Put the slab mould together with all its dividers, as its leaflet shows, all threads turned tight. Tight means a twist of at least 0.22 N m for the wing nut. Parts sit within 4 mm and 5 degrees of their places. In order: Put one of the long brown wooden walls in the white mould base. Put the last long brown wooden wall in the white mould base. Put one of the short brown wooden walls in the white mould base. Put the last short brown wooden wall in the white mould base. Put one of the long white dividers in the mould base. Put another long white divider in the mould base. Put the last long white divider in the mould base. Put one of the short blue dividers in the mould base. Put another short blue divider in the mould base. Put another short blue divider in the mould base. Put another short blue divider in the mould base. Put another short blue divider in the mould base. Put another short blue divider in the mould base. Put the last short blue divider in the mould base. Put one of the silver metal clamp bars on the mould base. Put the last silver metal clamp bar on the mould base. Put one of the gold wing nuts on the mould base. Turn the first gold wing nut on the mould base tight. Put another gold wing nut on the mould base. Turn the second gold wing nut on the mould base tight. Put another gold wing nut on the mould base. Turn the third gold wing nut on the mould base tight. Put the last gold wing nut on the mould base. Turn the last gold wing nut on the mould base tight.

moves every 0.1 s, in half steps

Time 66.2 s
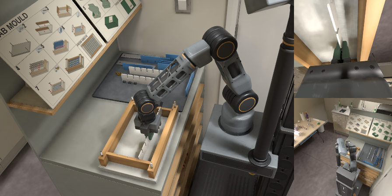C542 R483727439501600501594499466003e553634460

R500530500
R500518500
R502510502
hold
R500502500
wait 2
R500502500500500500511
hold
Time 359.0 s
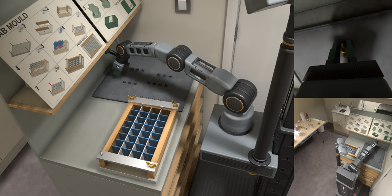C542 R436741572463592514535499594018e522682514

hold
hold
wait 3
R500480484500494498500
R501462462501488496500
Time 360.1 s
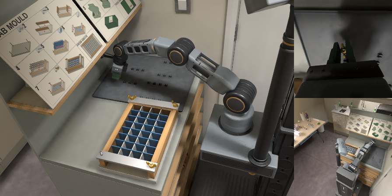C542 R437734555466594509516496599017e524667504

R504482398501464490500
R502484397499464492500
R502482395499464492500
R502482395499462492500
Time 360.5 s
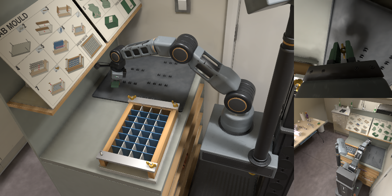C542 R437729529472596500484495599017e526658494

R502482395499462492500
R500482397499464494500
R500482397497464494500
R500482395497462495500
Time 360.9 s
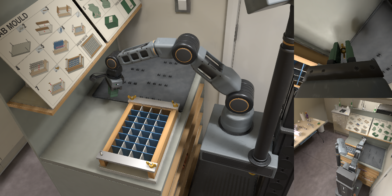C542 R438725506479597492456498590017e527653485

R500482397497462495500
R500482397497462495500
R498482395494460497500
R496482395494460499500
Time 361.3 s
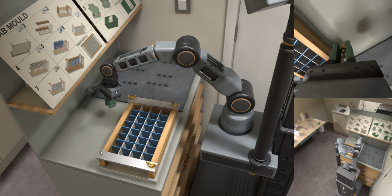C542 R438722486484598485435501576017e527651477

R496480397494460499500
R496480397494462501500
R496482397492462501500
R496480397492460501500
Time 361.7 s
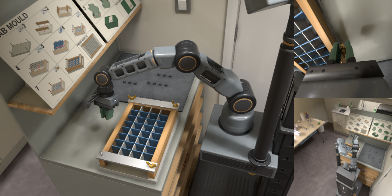C542 R437717460491597476413504550017e525652470

R494482396492460503500
R494480396489462505500
R494480396489462505500
R494480396489462505500
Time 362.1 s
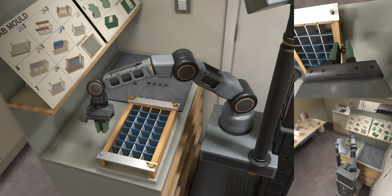C542 R435713436497595468402504521017e521656462

R494482396489462507500
R495488402489464507500
R497512433491476505500
R497532465496488501500
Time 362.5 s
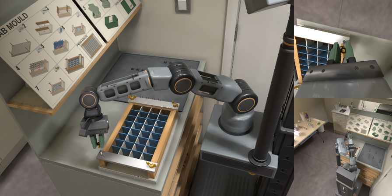C542 R434712416502592461400501496017e517665454

R500524488498496500500
R500508498
hold
hold
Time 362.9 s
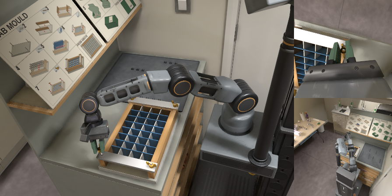C542 R434715415503592460400501494017e516666453

hold
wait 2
R500502500500498500500
R500504500
R500512500
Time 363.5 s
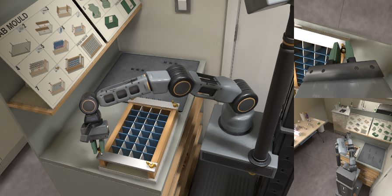C542 R434715415504592460400501493017e516666453

R502516500
R502512500
hold
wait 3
R498508500
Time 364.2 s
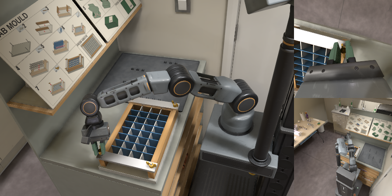C542 R435718415504592460400501493017e516666453

R498516500
hold
hold
hold
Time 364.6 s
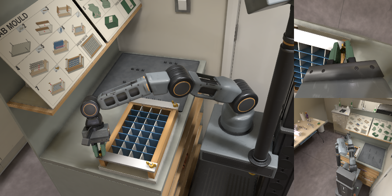C542 R435720415504592460400501493017e515667453

hold
hold
R500500500500500502529
hold
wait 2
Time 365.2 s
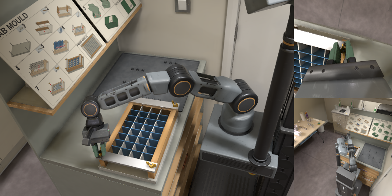C542 R435720415503592460400500493022e516666453

hold
hold
hold
hold
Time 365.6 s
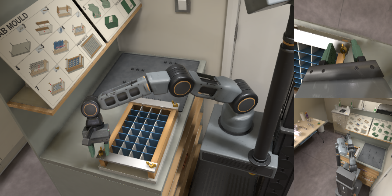C542 R435720415503592460400500493046e516666453

R499502504514492502500
R499508508540480505500
R501512510553476509500
R501510510553476509500
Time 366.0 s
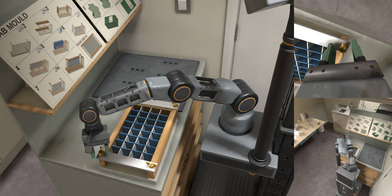C542 R434721416503599484402499481046e515670448

R499506508537482507500
R499504504518492502500
hold
hold
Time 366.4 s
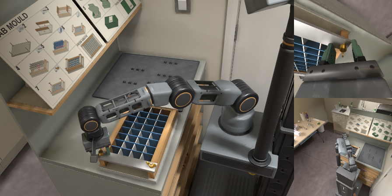C542 R434722417501600501404501473046e514673445

hold
R501500524
R506500547500498500500
R517498551
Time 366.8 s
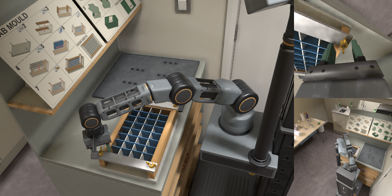C542 R435722422501600501404501473046e516669447

R529498536500498500500
R540498516500496500500
R545500492
R543500451500498500500
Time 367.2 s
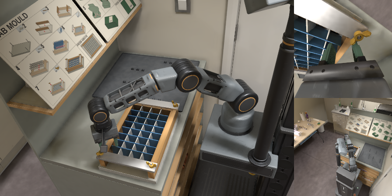C542 R443722426500600501404501471047e523657450

R531500417
R507500422500496500500
R478500455
R460500484498496498500
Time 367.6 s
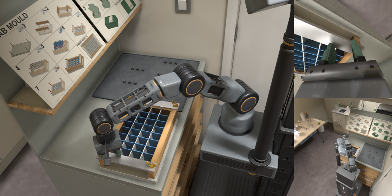C542 R444722412500600501405500469045e523661444

R453500506
R455502546500496500500
R465502582
R491500580500498502500
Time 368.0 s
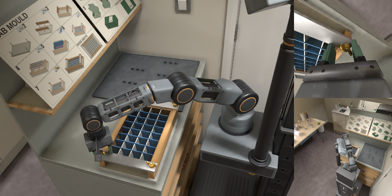C542 R436722421501600501406501467046e516669447

R519498551
R540498520500498500500
R545498496
R544498456500496500500
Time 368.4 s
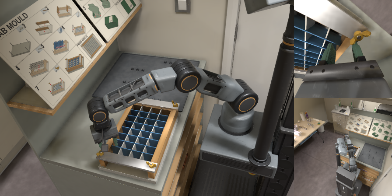C542 R441722427501600500406501465047e522658451

R537498420
R513500423
R480500451500498500500
R460502482500496500500
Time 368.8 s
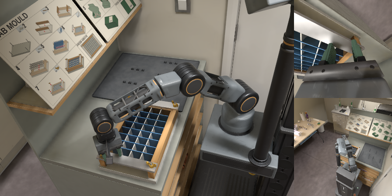C542 R445722413500600501407501464045e523660444

R453502504500496500500
R454500544500496500500
R461500581
R487500579500498500500
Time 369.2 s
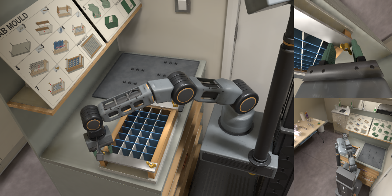C542 R435722421500600501408501461046e516669447

R518500549
R537498521500498500500
R544498500500496500500
R548498458
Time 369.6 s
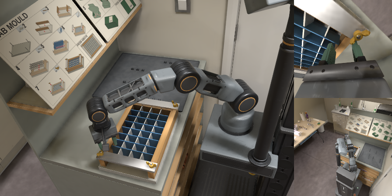C542 R441722427500600501409501459047e522658451

R543500421500498500500
R516500424500496500500
R484500453
R463500479500498500500
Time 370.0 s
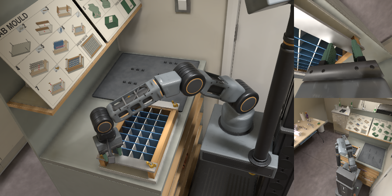C542 R445722414500600501409501458045e523660445

R454500500500496500500
R448502541
R455502579498498500500
R483500578498498500500
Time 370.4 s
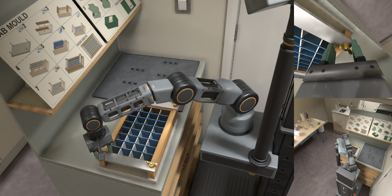C542 R436722418501600501410501456046e516669447

R513498552500498500500
R535498523502498500500
R546500502500496500500
R552500461500496500500
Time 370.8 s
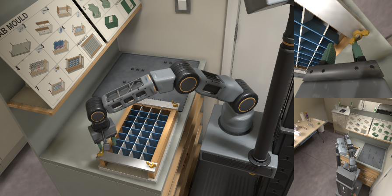C542 R439722428501600501411501454047e521659451

R548498426
R520498426500498500500
R487500450500496500500
R463502477
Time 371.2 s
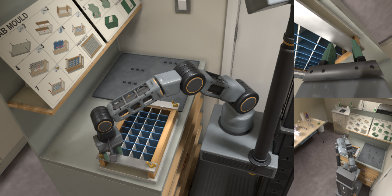C542 R445722414500600501412501452045e523659445

R459502490
R472500498500498500500
R488500500
hold
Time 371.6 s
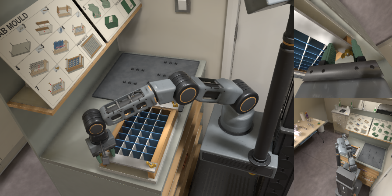C542 R439722413501600501413501451046e518667443

hold
R489500523500498500500
R479500537
R476502529
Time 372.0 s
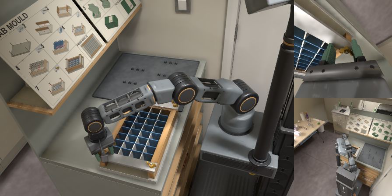C542 R437722417501600501413501450046e517669445

R481506505
R489506494
hold
hold
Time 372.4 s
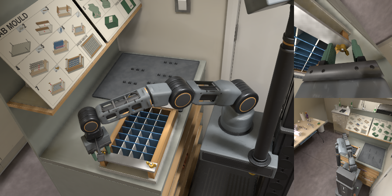C542 R434723417501600501413501451046e514673445

R500500500500500500474
R500500500
hold
hold
hold
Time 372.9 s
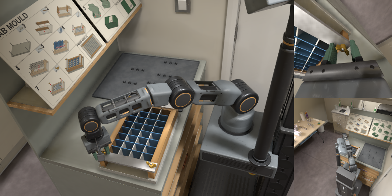C542 R434723417501600501413501451034e514673445

hold
hold
hold
hold
hold
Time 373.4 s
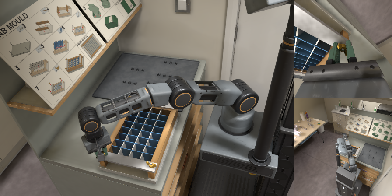C542 R434723417501600501413501450020e514673445

R500500500500534500500
R500500500500570500500
R500500500500582500500
R500500500500582500500
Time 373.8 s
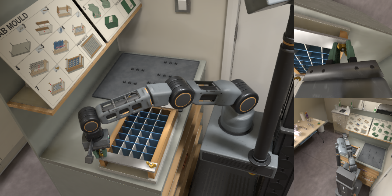C542 R434723417501600501400501497021e514673445

R500500500500582500500
R500498500500584500500
R500498500500582500500
R500500500500582502500
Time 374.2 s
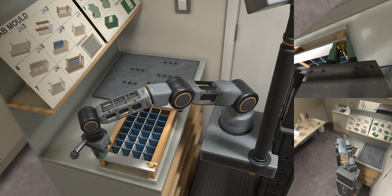C542 R434723417501600501418500557022e514673445

R500500500500584500500
R500500500500578500500
R500500500500550500500
hold
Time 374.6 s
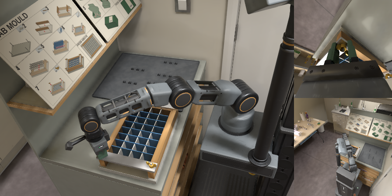C542 R434723417501600501450499586026e514673445

hold
R500500500500504500493
hold
hold
hold
R500500500500502500504
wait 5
R500500500500504500510
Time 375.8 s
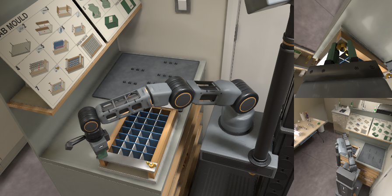C542 R434723417501600501450499586026e514673445

R500500500500504500508
hold
hold
hold
